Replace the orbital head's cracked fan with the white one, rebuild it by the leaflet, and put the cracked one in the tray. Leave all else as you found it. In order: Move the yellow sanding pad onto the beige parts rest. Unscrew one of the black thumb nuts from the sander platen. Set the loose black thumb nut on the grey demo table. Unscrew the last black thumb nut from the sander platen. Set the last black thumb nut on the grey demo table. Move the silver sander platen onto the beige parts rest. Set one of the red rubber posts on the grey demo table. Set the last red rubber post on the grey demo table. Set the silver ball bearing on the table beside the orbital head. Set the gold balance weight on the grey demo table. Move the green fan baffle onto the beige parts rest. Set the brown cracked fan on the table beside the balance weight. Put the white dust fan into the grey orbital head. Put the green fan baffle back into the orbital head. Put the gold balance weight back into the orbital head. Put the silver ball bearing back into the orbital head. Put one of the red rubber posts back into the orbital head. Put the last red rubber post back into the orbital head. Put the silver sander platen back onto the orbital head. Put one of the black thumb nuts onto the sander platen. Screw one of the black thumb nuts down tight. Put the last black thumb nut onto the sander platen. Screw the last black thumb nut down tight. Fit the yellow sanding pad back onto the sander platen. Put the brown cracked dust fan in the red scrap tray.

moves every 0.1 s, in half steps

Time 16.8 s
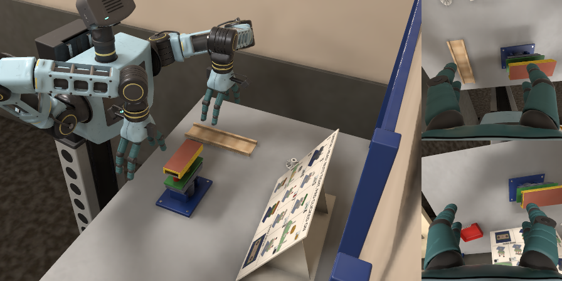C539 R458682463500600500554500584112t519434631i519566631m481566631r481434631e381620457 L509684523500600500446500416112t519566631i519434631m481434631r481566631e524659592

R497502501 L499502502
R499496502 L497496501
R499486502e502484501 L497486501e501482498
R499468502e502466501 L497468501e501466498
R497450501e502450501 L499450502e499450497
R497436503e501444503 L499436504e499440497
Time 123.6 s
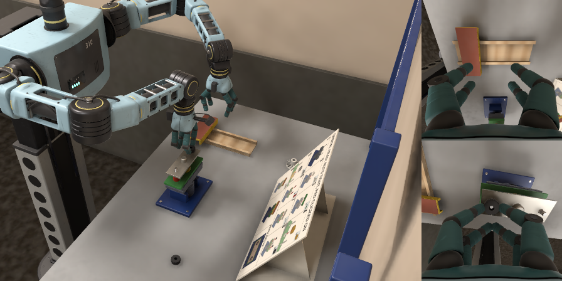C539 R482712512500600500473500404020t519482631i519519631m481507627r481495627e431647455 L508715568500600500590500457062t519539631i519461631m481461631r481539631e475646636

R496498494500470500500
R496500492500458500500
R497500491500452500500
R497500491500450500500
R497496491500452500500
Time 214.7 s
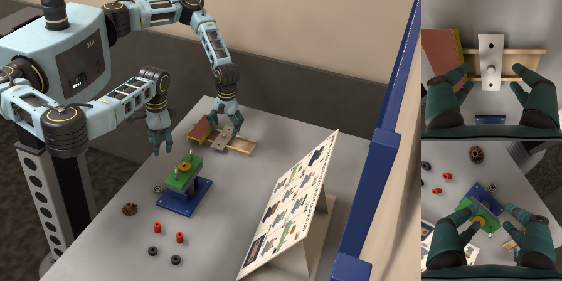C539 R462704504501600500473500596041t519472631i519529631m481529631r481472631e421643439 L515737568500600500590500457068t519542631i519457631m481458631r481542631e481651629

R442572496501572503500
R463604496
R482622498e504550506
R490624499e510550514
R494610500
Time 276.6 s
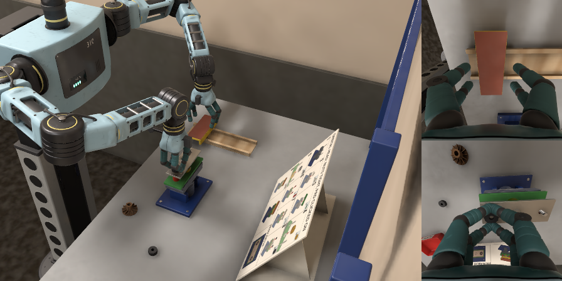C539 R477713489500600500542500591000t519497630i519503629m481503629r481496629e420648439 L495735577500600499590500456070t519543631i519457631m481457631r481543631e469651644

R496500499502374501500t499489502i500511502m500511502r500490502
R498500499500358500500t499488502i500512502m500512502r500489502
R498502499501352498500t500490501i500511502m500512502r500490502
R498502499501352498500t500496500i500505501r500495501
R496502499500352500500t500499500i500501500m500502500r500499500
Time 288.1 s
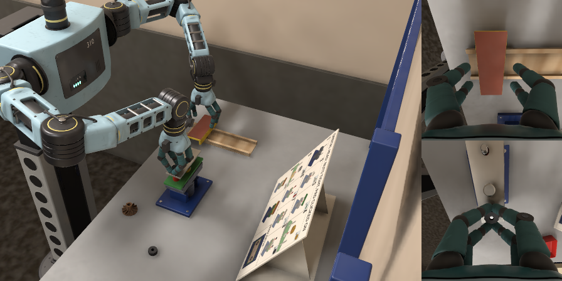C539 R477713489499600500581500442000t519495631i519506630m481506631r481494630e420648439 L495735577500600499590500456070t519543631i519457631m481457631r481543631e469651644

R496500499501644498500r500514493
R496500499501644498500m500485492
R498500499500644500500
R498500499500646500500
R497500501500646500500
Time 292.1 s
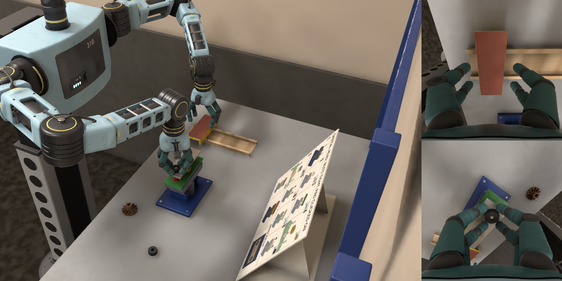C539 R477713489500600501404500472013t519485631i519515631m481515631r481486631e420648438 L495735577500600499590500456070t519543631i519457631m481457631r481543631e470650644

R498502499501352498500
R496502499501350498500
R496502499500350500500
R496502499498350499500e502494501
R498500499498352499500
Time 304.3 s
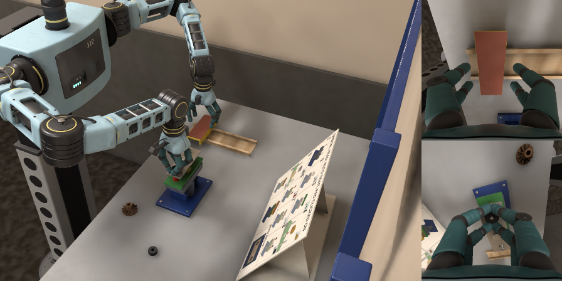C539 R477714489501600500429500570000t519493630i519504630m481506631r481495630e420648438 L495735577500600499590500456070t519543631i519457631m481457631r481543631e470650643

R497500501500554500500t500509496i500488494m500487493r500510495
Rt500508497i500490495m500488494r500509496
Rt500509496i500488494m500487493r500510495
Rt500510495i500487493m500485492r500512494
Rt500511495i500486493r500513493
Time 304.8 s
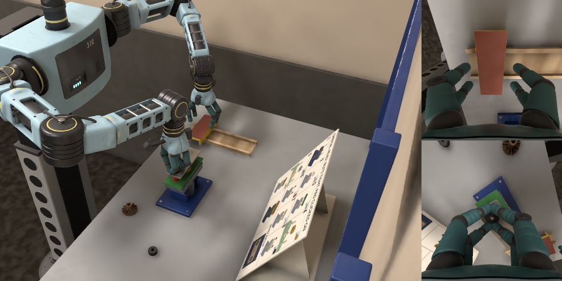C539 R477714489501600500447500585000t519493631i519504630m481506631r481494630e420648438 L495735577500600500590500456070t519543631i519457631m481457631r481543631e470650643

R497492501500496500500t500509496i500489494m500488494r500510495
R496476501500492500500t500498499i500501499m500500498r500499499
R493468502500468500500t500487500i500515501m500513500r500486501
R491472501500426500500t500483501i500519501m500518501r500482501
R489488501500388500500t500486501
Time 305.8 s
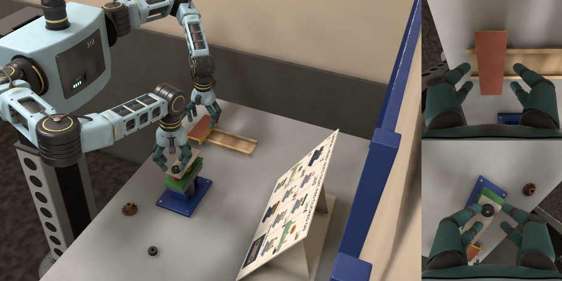C539 R474709490500600500403500477032t519476631i519524631m481523631r481476631e419647437 L495735577500600499590500456070t519543631i519457631m481457631r481543631e470650643

R487500500500352500500e497496497
R487500500500352500500e495490496
R487502500500354500500
R489504501500356500500
R491512501500380500500
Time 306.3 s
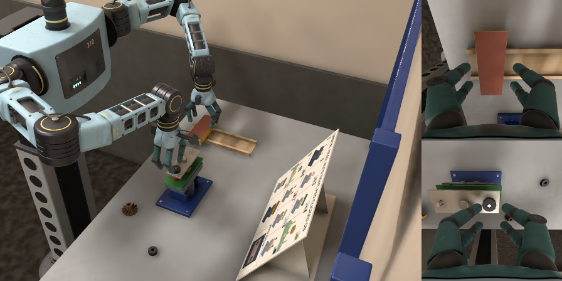C539 R472709490500600500468500405032t519476631i519524631m481524631r481476631e418646437 L495735577500600499590500456070t519543631i519457631m481457631r481543631e470650643

R492526499501424498500
R494532500
hold
R496512499500496500500
hold
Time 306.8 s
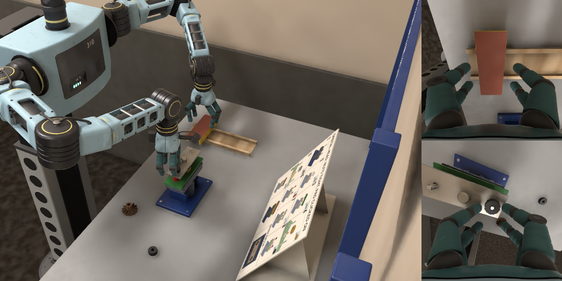C539 R472713490500600500492500400032t519476631i519524631m481524631r481476631e418648436 L495735577500600499590500456070t519543631i519457631m481457631r481543631e470650643

hold
hold
Rt500506500i500494500m500493500r500506500
Rt500505500i500496500m500496499r500504500
Rt500506498i500491498m500490497r500509498
R498502499t500505500i500496500m500495500r500504500
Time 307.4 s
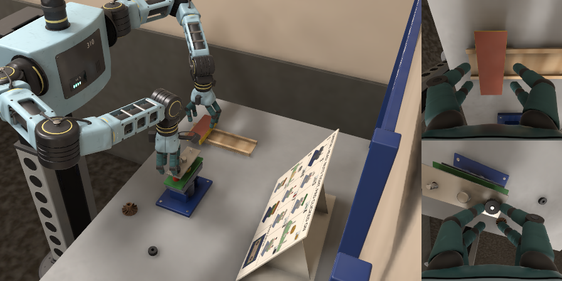C539 R472713490500600500492500400022t519482631i519520631m481517630r481481630e418648436 L495735577500600499590500456070t519543631i519457631m481457631r481543631e470650643

Rt500505500i500501500r500504500
Rt500499500m500498501r500503500
Rt500498500m500497501r500504501
Rt500504499i500495499m500496499r500503499
Rt500512496i500484495m500487494r500512495
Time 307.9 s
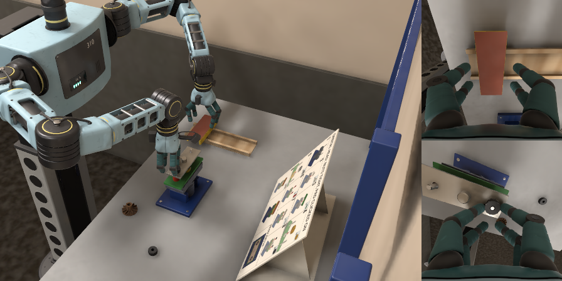C539 R472713490500600500492500400022t519482631i519521631m481513631r481486631e418649436 L495735577500600499590500456070t519543631i519457631m481457631r481543631e470650643

Rt500518493i500475490m500478488r500521489
R496500499500504500500t500519491i500473487m500478487r500522488
R497500501500516500500t500519492i500473488m500484491r500516491
R499500504500532500500
R498500506500544500500
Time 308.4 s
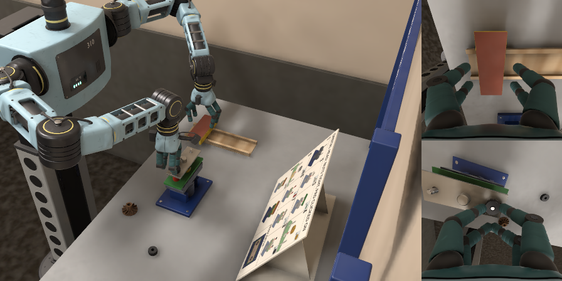C539 R472714491499600500482500402019t518484630i519519631m481504627r481494627e418649437 L495735577500600499590500456070t519543631i519457631m481457631r481543631e470650643

R498500506501550498500
R500500506501552498500
R500500506500552500500
R499500504500542500500
R499500504500532500500
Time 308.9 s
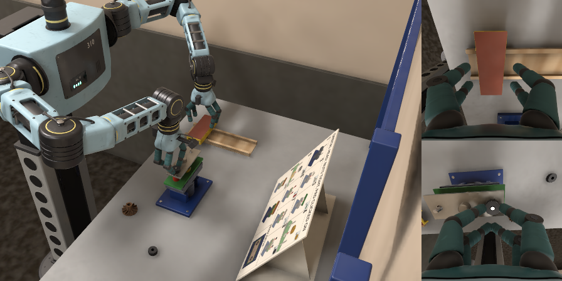C539 R473714492500600500451500413019t518484630i519519631m481504627r481494627e419649438 L495735577500600499590500456070t519543631i519457631m481457631r481543631e470650643

R497500501500524500500
R496500499500500500500
hold
hold
hold
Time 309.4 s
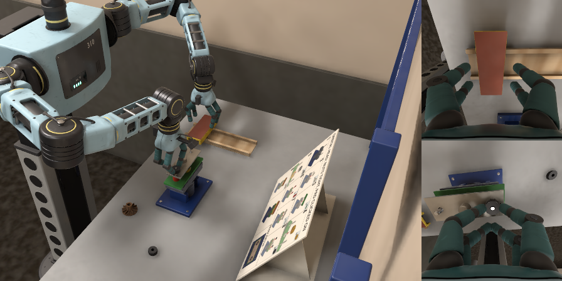C539 R473714492499600500450500414019t518484630i519519631m481504627r481494627e419649438 L495735577500600499590500456070t519543631i519457631m481457631r481543631e470650644

hold
Rt501516493i499475489m500486492r500514492
Rt500508497i500488496m500494497r500506497
R496498499t500499500i500501500m500501500r500499500
R496494499t500497500i500503500m500503500r500497500
R495480496t500496500i500505500m500504500r500496500
R493462489501498498500t500492500i500508500m500514502r500488502
R485452463499492497500t500492500i500506500m500515503r500487503
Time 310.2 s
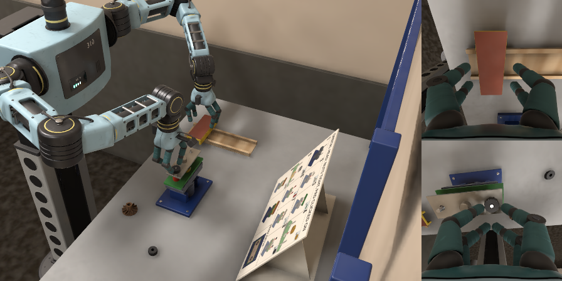C539 R472711492500600500450500414029t518479631i519524631m481509627r481489628e419648437 L495735577500600499590500456070t519543631i519457631m481457631r481543631e470650643

R476454433499486497500t500495500i500501500m500514503r500487503
R465478404500480500500i500499500m500509502
R460506387500478500500m500506501r500495501
R458540385499478502500r500497501
R460566392499480502500
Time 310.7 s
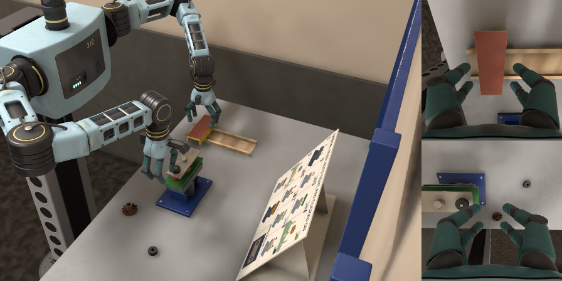C539 R467707474501600500461501408036t518474631i519526631m481524630r481476631e405647427 L495735577500600499590500456070t519543631i519457631m481457631r481543631e470650643

R463588401499480502500
R467598409498482499500r500499500
R468604411498482499500
R470604414498484499500
R470596420498484499500e463520490
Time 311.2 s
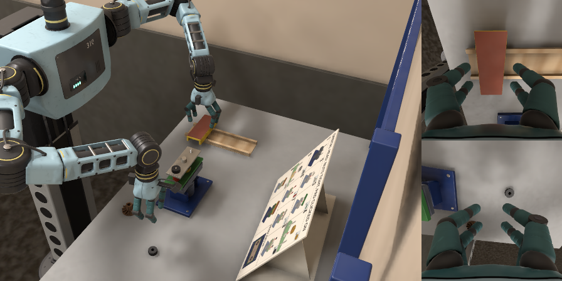C539 R461726455500600500473500404036t518474631i519526631m481525631r481475631e393654422 L495735577500600499590500456070t519543631i519457631m481457631r481543631e470650643

R472584432498486499500
R479564449500490500500
R486544466500494500500
R492524480
hold
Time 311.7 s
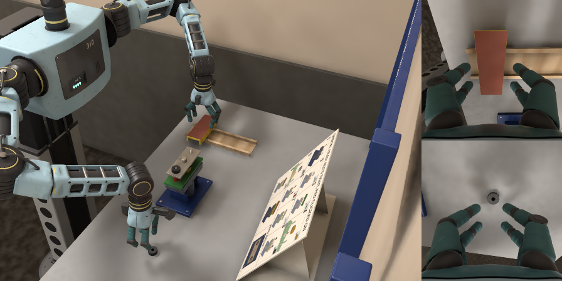C539 R457739444500600500480500402036t518474631i519526631m481525631r481474631e389657421 L495735577500600499590500456070t519543631i519457631m481457631r481543631e470650644

hold
hold
R497502501
hold
hold
hold
R499502502
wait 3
R499514502
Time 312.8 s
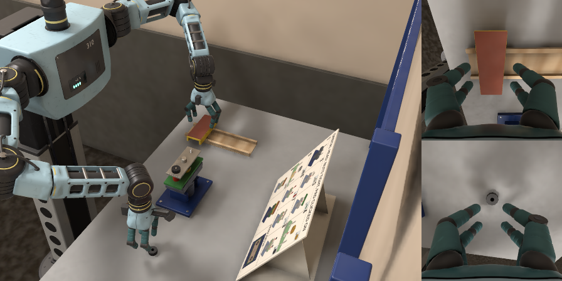C539 R457739444500600500480500402036t518474631i519526631m481525631r481474631e389657421 L495735577500600499590500456070t519543631i519457631m481457631r481543631e470650644

R499528502
R500542500
R501546498
R498542499
R498536499
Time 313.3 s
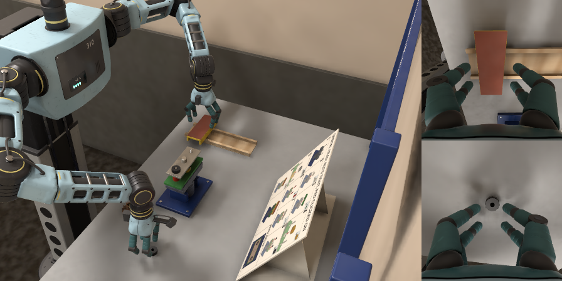C539 R457746444500600500480500402036t518474631i519526631m481525631r481474631e391660422 L495735577500600500590500456070t519543631i519457631m481457631r481543631e470650644

R498524499499498497500
hold
hold
R497502501500500500500
hold
hold
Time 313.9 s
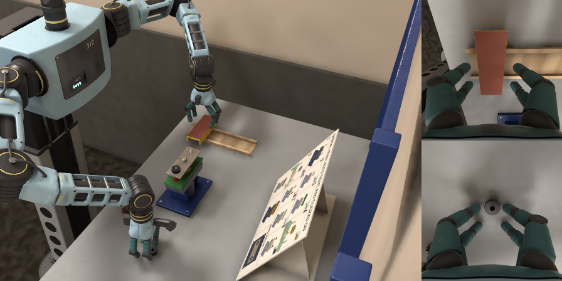C539 R457749444500600500481500402036t518474631i519526631m481525631r481474631e392661423 L495735577500600499590500456070t519543631i519457631m481457631r481543631e470650644

Rt500511500i500488500m500489500r500512500
hold
Rt500511500i500488500m500489500r500512500
Rt500501499i500496498m500498499r500503498
Rt500504497i500490495m500495497r500506496
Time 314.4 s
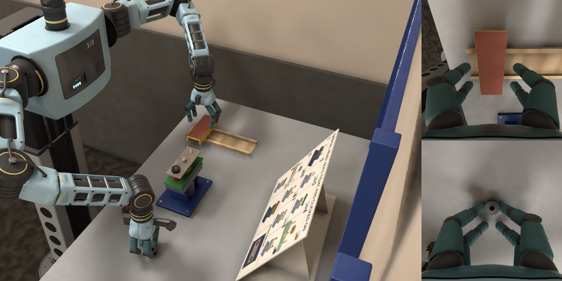C539 R457749444500600500481500402022t518481631i519519632m481515630r481486630e392661423 L495735577500600499590500456070t519543631i519457631m481457631r481543631e470650644

Rt500508496i500484493m500490495r500510494
R498490499t500510496r500510495
R497470501t500511497i500485495m500491497r500509497
R499444504r500505499
R503420511
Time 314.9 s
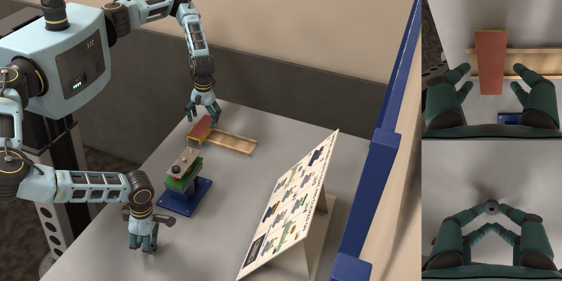C539 R457743444500600500481500402020t518482630i519518631m481507627r481494627e391659422 L495735577500600500590500456070t519543631i519457631m481457631r481543631e470650644

R508402526500498500500i500484494
R514394547500494500500
R518392565500490500500
R522394579499488502500e539460509
R525394584499486502500e552460515
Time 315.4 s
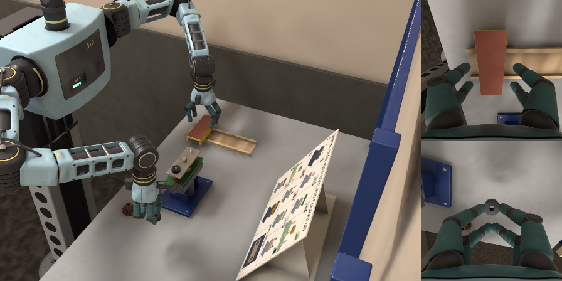C539 R461722455501600500486500401020t518482630i519518631m481507627r481494627e392653422 L495735577500600500590500456070t519543631i519457631m481457631r481543631e470650643

R525396589501486503500e558460517
R528402592502486501500e561462525
R530410599502486501500e568464531
R532428608500486500500e577468540
R534448619500484500500
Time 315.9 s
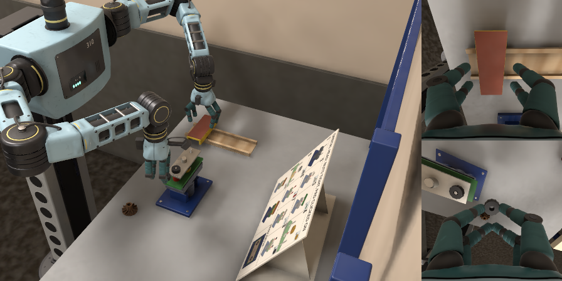C539 R467704475500600500495500400020t518482630i519518631m481507627r481494627e405645427 L495735577500600500590500456070t519543631i519457631m481457631r481543631e470650643

R538468626500482500500
R539486631502480501500
R539496629500480500500
R538504626501482498500
R533514610501484498500
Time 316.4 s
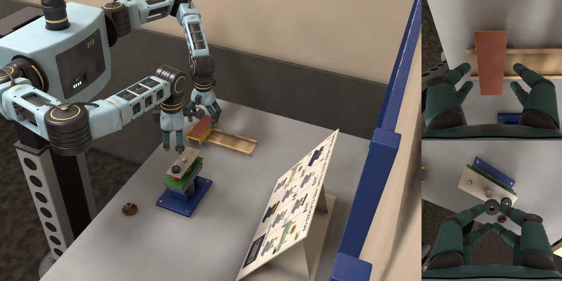C539 R475701501500600499508499400020t518482630i519518631m481507627r481494627e423643442 L495735577500600500590500456070t519543631i519457631m481457631r481543631e470650643

R524530586503488499500
R513544555503492499500
R506550527
R501542511
R497528501
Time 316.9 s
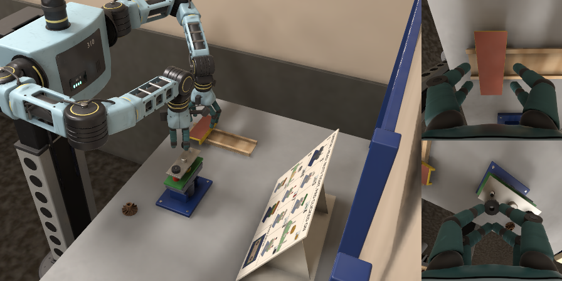C539 R478709510499600500513500401020t518482630i519518631m481507627r481494627e430647451 L495735577500600499590500456070t519543631i519457631m481457631r481543631e470650643

hold
hold
R498502499
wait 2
R503502499
R506502500
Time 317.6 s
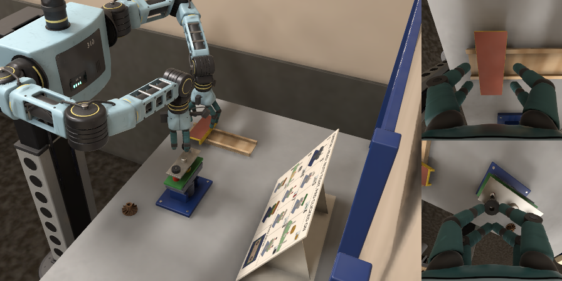C539 R478709510500600500513500401020t518482630i519518631m481507627r481494627e430648451 L495735577500600499590500456070t519543631i519457631m481457631r481543631e470650643

R511502499
R511502499
R513502500
R513502500
hold
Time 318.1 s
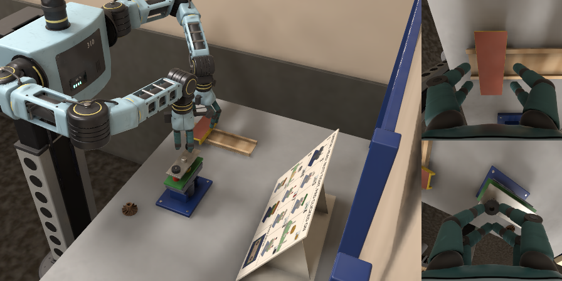C539 R481710510500600500513500401020t518482630i519518631m481507627r481494627e431648453 L495735577500600499590500456070t519543631i519457631m481457631r481543631e470650643

R504504499
R500506500
R498510499
R496510499
R496512499
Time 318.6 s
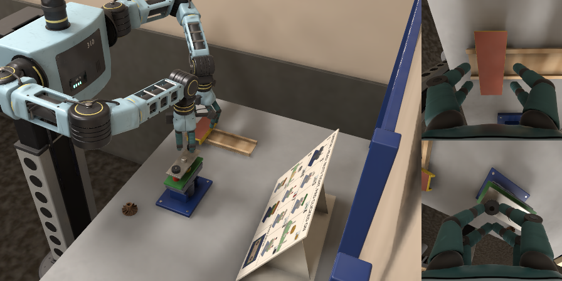C539 R482711510500600500513500401020t518482630i519518631m481507627r481494627e431649453 L495735577500600499590500456070t519543631i519457631m481457631r481543631e470650643

R496512499
R498512499
R498510499
hold
hold
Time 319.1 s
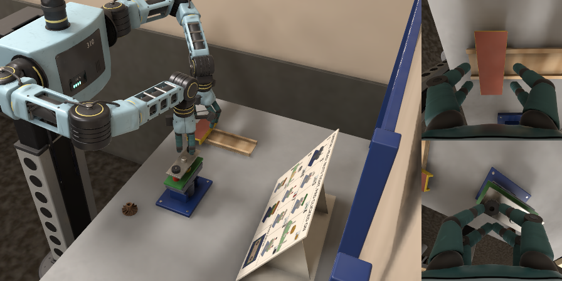C539 R482713510500600500513500401020t518482630i519518631m481507627r481494627e431649453 L495735577500600499590500456070t519543631i519457631m481457631r481543631e470650643

R498490499500494500500t501509497i500485494m500497498
R500478500500482500500t500504499i500493498m500498499r500501499
R504476501500448500500t500499500i500501500m500501500r500499500
R506480502501412498500t500497500i500502500m500503500r500497500
R504492501500386500500t500494500i500505500m500505500r500496500
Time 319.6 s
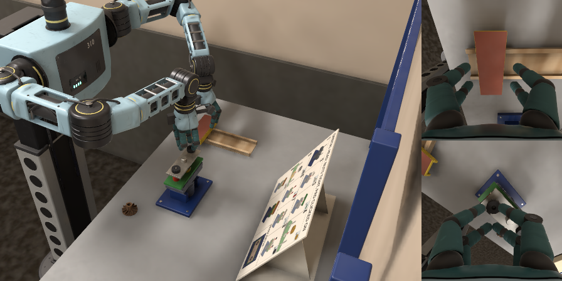C539 R483709511500600500543500410022t518481630i519519631m481509627r481492627e432648454 L495735577500600499590500456070t519543631i519457631m481457631r481543631e470650643

R506498500500374500500t500496500i500504500m500510502r500489502
R508500501500370500500i500503500m500511503r500488503
R508502501500368500500m500510503r500489503
R508502501500368500500t500499500m500507502r500492502
R508502501500368500500
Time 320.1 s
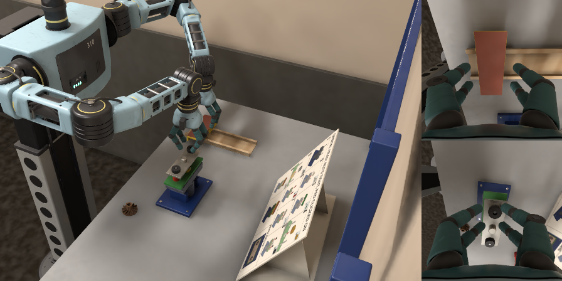C539 R485709511500600500598500478029t518478630i519523631m481521630r481479630e433648455 L495735577500600499590500456070t519543631i519457631m481457631r481543631e470650643

R506502502500368500500t500499501r500497501
R506504502500374500500
R504512499501404498500m500501501
R503522499501438498500
R501520498
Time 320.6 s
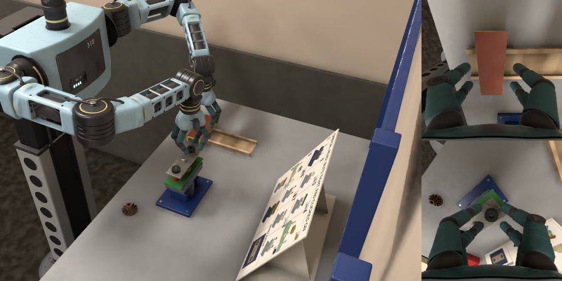C539 R487711511500600500589500546030t518477631i519523631m481523631r481477631e433649456 L495735577500600499590500456070t519543631i519457631m481457631r481543631e470650643

R498514499500488500500
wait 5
R497500497
hold
R497500497
hold
hold
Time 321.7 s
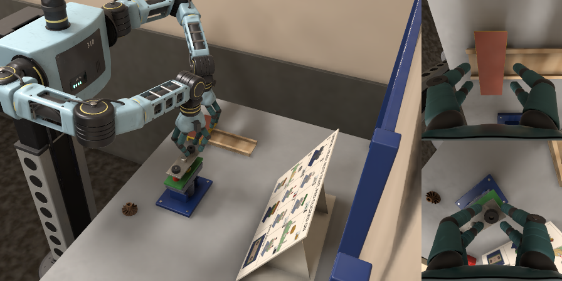C539 R487712511500600500587500549030t518477631i519523631m481523631r481477631e433650456 L495735577500600499590500456070t519543631i519457631m481457631r481543631e470650643

Rt500505500i500496500m500494500r500504500
hold
Rt500506500i500496500m500494500r500504500
Rt500506500i500496500m500494500r500504500
Rt500506500i500496500m500494500r500504500
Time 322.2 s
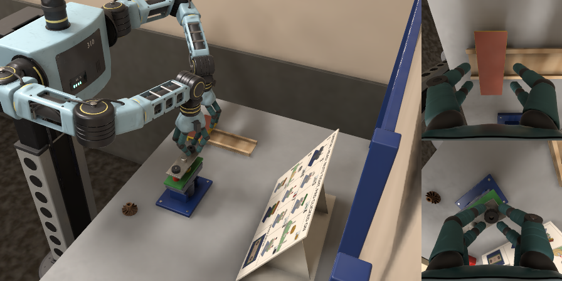C539 R487712511500600500587500549018t518484631i519518631m481516631r481482631e433650456 L495735577500600499590500456070t519543631i519457631m481457631r481543631e470650643

Rt500506500i500496500m500494500r500504500
Rt500506499i500496500m500494499r500504500
Rt500506499i500496500m500494499r500504500
Rt500505500i500496500m500494500r500504500
Rt500504500i500496500r500504500
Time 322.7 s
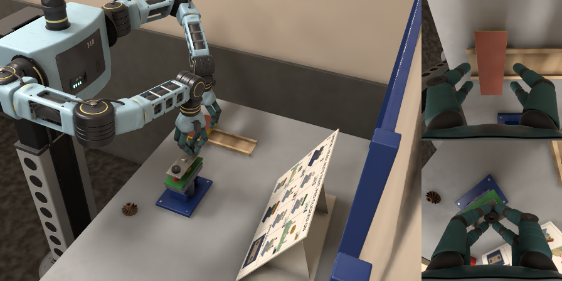C539 R487712511500600500587500549004t518492631i519513631m481508631r481487631e433650456 L495735577500600499590500456070t519543631i519457631m481457631r481543631e470650643

Rt500504500i500496500m500496500r500504500
Ri500496500r500504500
Rt500501500i500501500m500498499r500499500
Rt500504498i500495498m500492497r500505498
Rt500508496i500490495m500487494r500510495
Rt500510495i500486494m500484492r500514494
R496500499500524500500t500508497i500490496m500488494r500510496
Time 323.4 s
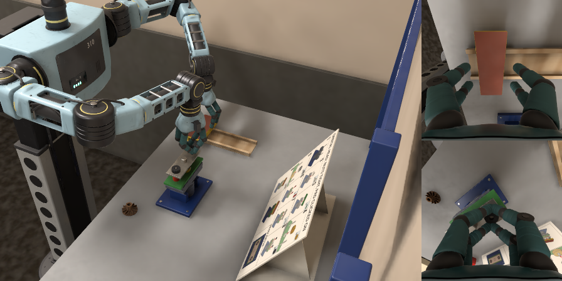C539 R487712511500600500587500549000t519498629i519505629m481501629r481495629e433650456 L495735577500600499590500456070t519543631i519457631m481457631r481543631e470650643

R496500499500568500500t500505498i500494497m500492496
R496500499500608500500m500492496
R496500499501632498500t500505498i500493497m500491496r500508497
R496500499501640498500t500506497i500492496m500489494r500509495e503494503
R496500499501644498500i500490495m500488493r500510494
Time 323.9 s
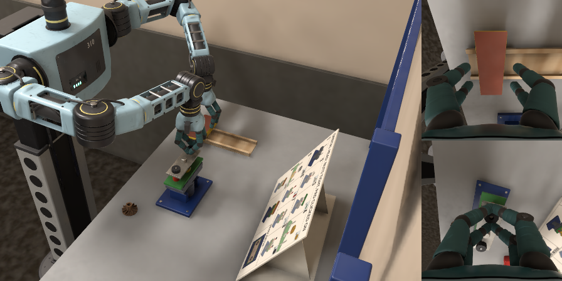C539 R487712511500600500597500474000t519499630i519505629m481502630r481495629e433650456 L495735577500600499590500456070t519543631i519457631m481457631r481543631e470650643

R498500499500644500500t499507496m500487492r500511494
R497500501500644500500i500489494
R497500501500644500500i500489495m500486493
R496500501501646498500
R498500499501646498500
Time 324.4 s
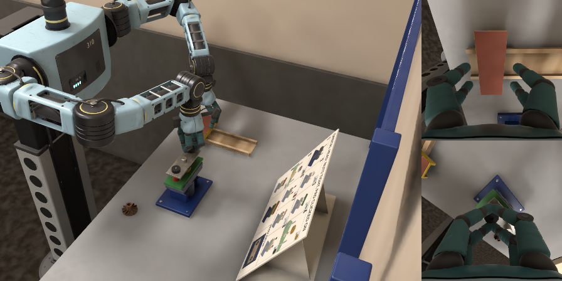C539 R487712511500600500529500404000t519498629i519505629m481502630r481495629e433650457 L495735577500600499590500456070t519543631i519457631m481457631r481543631e470650643

R498500499500646500500
R498502499500644500500
R498502499500644500500
R498502499500644500500
R498500499501646498500
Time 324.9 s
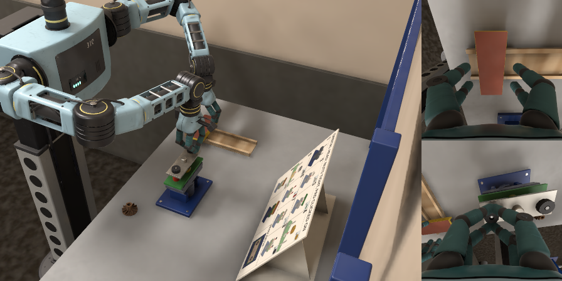C539 R487712511500600500435500424000t519498629i519505629m481502631r481495629e433650457 L495735577500600499590500456070t519543631i519457631m481457631r481543631e470650643

R498502499500646500500
R498502499500646500500e500492500
R498502499500646500500
R498500499500644500500
R498500499500644500500
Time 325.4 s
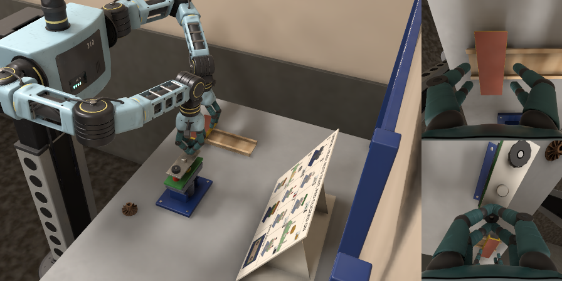C539 R487712511500600500401500515000t519498629i519505629m481502631r481495629e433649456 L495735577500600499590500456070t519543631i519457631m481457631r481543631e470650644

R498502499500644500500
R498502499500646500500
R498502499500646500500
R498502499500646500500
R498502499500644500500
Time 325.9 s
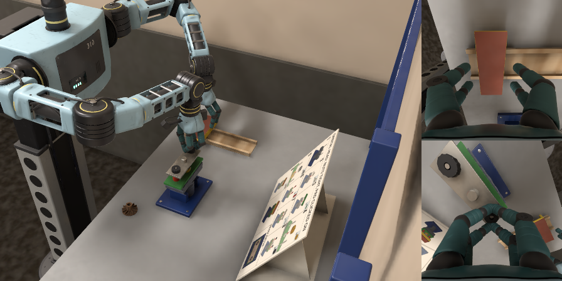C539 R487712511500600500461500592000t519498629i519505629m481502631r481495629e433649457 L495735577500600499590500456070t519543631i519457631m481457631r481543631e470650644

R498502499500644500500
R498502499500644500500
R496500499500622500500
R496500499500578500500
hold
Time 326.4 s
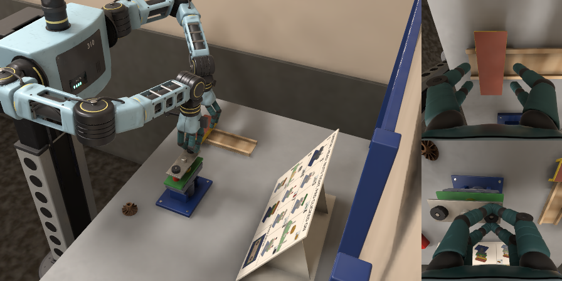C539 R487712511500600500540500592000t519498629i519505629m481501630r481495629e433649457 L495735577500600499590500456070t519543631i519457631m481457631r481543631e470650644

Rt499507497i500491495m500489493r500509496
Rt499505498i500493497m500491495r500507497
hold
R496500499500494500500i500493497
R496502499500454500500t500501499i500497498m500496497r500503498
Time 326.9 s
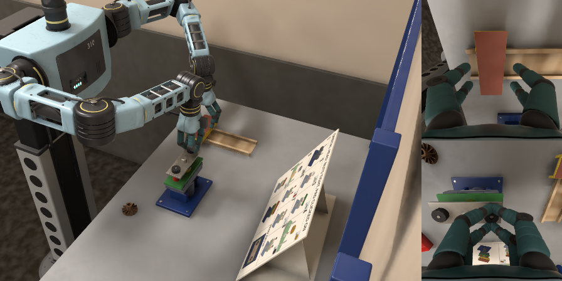C539 R487712511500600500541500591000t519498630i519505630m481501630r481495629e433649457 L495735577500600499590500456070t519543631i519457631m481457631r481543631e470650644

R496502499500410500500t500493501i500504501m500506500r500496501
R496500499500374500500t500487502i500509502m500513501r500491502
R496500499500358500500t499486502i500510502m500514502r500491502
R496502499500354500500t499489501i500509501m500513501r500492501
R498502499500352500500t499496500i500505500r500496501
